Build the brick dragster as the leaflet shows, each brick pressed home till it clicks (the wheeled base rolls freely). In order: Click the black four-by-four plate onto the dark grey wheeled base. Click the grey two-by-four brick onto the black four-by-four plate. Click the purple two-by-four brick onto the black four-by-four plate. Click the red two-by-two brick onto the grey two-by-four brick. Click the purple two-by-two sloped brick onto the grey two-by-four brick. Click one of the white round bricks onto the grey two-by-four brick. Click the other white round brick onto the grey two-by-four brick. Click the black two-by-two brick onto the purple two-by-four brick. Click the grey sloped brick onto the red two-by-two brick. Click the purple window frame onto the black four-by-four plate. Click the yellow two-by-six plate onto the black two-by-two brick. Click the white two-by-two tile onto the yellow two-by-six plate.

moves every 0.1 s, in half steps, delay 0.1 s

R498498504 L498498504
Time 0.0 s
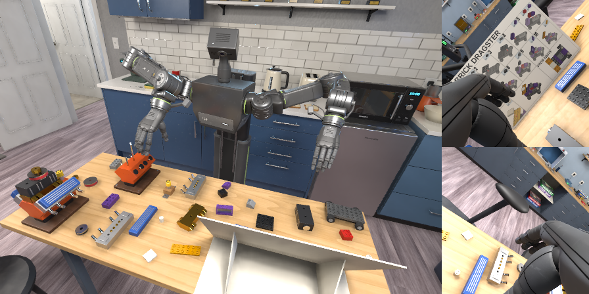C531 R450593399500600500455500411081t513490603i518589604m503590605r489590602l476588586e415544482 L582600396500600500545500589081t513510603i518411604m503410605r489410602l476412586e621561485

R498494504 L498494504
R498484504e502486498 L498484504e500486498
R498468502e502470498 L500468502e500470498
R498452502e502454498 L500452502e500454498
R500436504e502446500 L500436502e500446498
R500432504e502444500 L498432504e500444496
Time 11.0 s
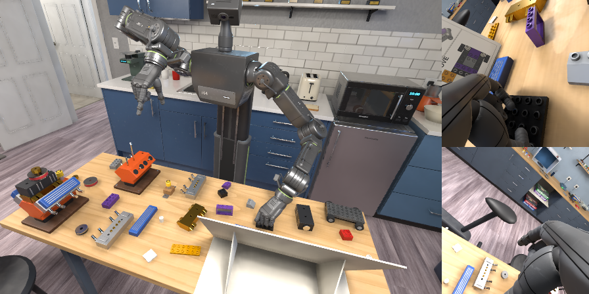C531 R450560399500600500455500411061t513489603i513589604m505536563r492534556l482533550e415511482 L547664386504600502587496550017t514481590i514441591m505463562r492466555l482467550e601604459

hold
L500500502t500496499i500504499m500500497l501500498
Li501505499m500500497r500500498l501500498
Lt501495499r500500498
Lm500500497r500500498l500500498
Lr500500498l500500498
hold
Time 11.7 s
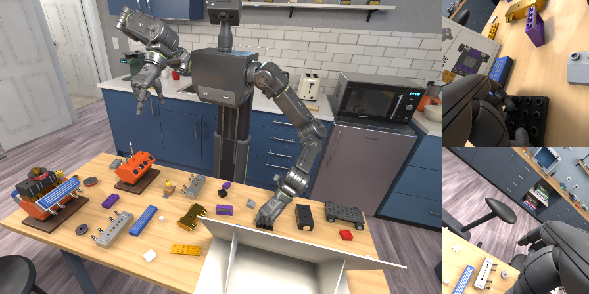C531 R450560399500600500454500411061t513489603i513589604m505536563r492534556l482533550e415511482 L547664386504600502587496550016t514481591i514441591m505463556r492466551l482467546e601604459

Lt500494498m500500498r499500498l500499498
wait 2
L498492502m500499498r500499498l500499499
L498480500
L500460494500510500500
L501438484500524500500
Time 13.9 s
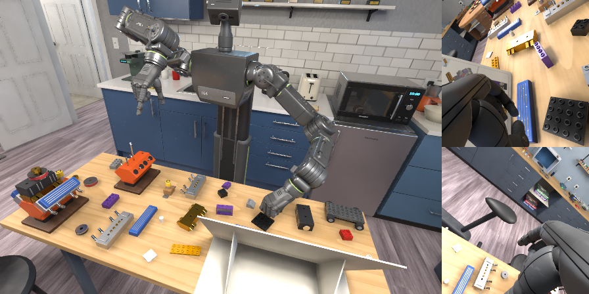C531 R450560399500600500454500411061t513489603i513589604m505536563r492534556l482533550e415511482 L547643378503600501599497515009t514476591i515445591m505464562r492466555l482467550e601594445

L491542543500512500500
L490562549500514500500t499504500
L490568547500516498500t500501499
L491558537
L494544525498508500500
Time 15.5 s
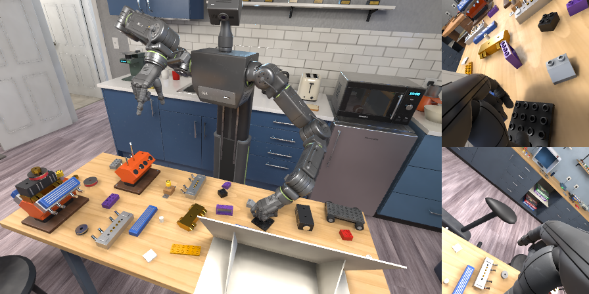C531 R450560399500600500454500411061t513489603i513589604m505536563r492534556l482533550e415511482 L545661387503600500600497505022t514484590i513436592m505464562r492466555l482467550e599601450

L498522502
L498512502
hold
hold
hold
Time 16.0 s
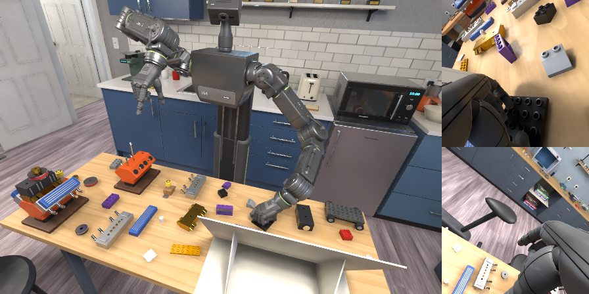C531 R450560400500600500454500411061t513489603i513589604m505536563r492534556l482533550e415511482 L545664387503600500600497505022t514484590i513437591m505464562r492466555l482467550e598603450

Lt500497500i500503500
Lt501495500i501505500
hold
Li501505500
Lt500502500i500501500
L500498504t500499499i500503499m500500499r500500499l500500499
Lt500497499i500503499m500500497r500500497l500500498
Lt500496499i501504499
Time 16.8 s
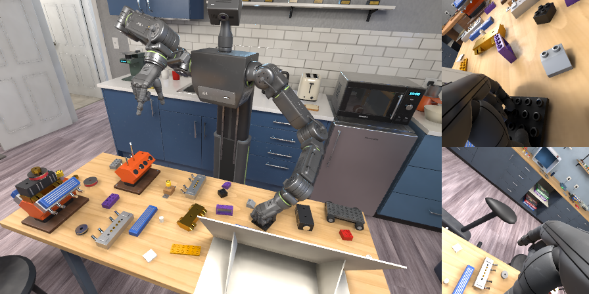C531 R450560399500600500454500411061t513489603i513589604m505536563r492534556l482533550e415511482 L545664387503600500600497505016t514482591i514442591m505464561r492466554l482467549e598603450

L500500502t500495499i501505499m500500497l501500498
Li501506498m500500497r500500498l501500498
Lt500495498r500500498
Lm500500497r500500498l500500498
hold
Lm500500497r500500498l500500498
hold
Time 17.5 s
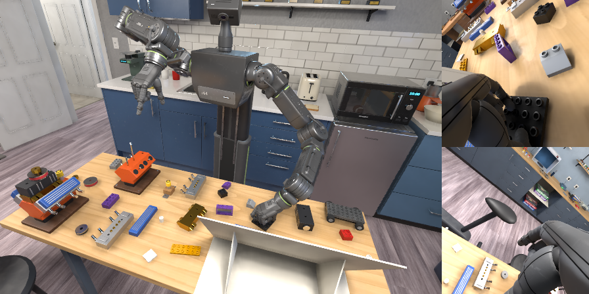C531 R450560399500600500454500411061t513489603i513589604m505536563r492534556l482533550e415511482 L545664387503600500600497505016t514481591i514442591m505464555r492466550l482467545e598603450

hold
L500492502m500499499r500499498l500499499
L500480502
L500456496
L501434490
L504414476500502500500
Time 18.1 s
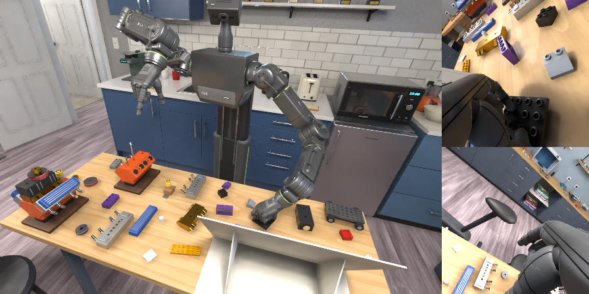C531 R450560399500600500455500411061t513489603i513589604m505536563r492534556l482533550e415511482 L545660386503600500600497505016t514481591i514442591m505463553r492466548l482466544e599601449

L507404461500504500500m500500499r499499499l500499499e513448457
L508410453e508442449
L508426453e504444452
L508452467e501462466
Le498480480
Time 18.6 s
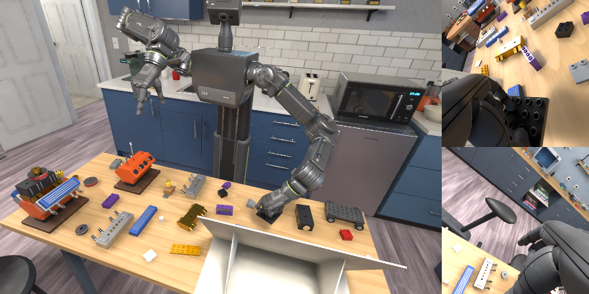C531 R450560399500600500454500411061t513489603i513589604m505536563r492534556l482533550e415511482 L547644378503600500600497503016t514481591i514442591m505463552r491465547l482465543e601591442

hold
hold
hold
hold
B500500501
B501504508
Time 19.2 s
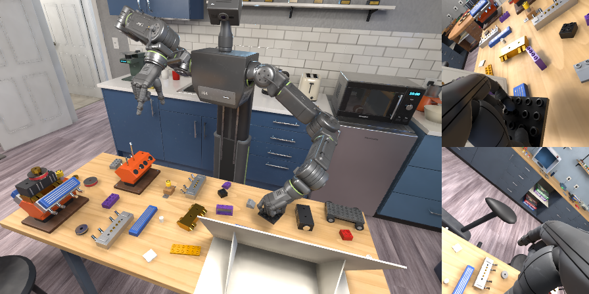C531 R450560399500600500454500411061t513489603i513589604m505536563r492534556l482533550e415511482 L547643377503600500600497503016t514481591i514442591m505463552r491465547l482465543e601590441

B501510522
B502517539
B503523553
B503528563
B503531570
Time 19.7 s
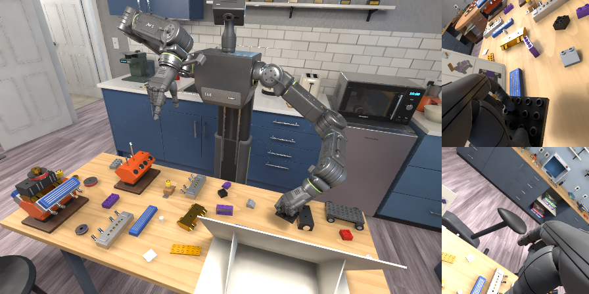C531 R472560389500600500466500406061t513489603i513589604m505536563r492534556l482533550e431511463 L571643379504600501599496515016t514481591i514442591m505463552r491465547l482465543e621590450

B503531572
B503530570
B502528564
B502524554
B502518540
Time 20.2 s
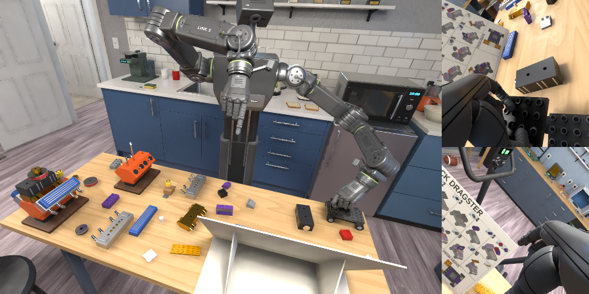C531 R522560376500600500490500400061t513489603i513589604m505536563r492534556l482533550e460511439 L620643391503600502592497539016t514481591i514442591m505463552r491465547l482465543e649590472

L494496502500500498500 B501510525
hold
hold
hold
hold
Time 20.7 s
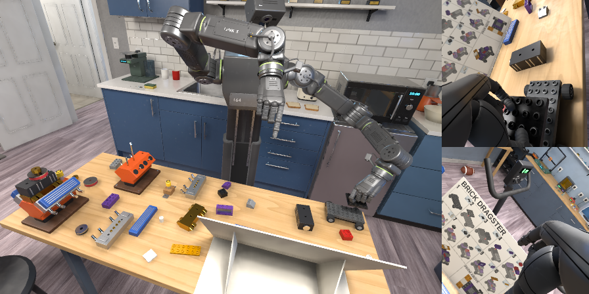C531 R532560375500600500496500400061t513489603i513589604m505536563r492534556l482533550e466511435 L630643396503600502589496545016t514481591i514442591m505463552r491465547l482465543e653590476

hold
hold
hold
hold
hold
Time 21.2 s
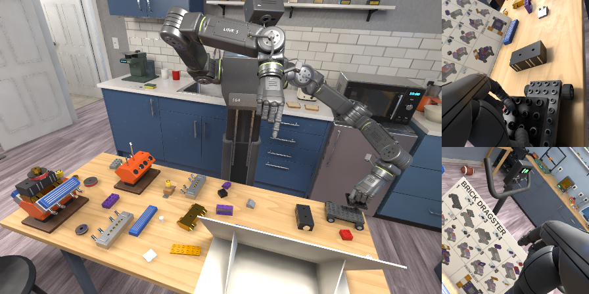C531 R534560375500600500497500400061t513489603i513589604m505536563r492534556l482533550e466511435 L631643396503600502589496545016t514481591i514442591m505463552r491465547l482465543e653590476

hold
hold
hold
L502512498
L501528492500502500500
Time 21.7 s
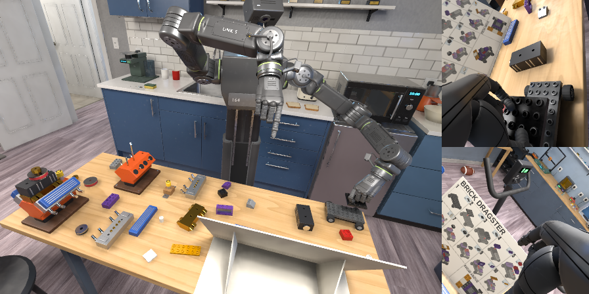C531 R533560375500600500496500400061t513489603i513589604m505536563r492534556l482533550e466511435 L630643396503600502589496545016t514481591i514442591m505463552r491465547l482465543e653590476

L503544488
L505552486
L503548488500502500500
L503536492
L502522498
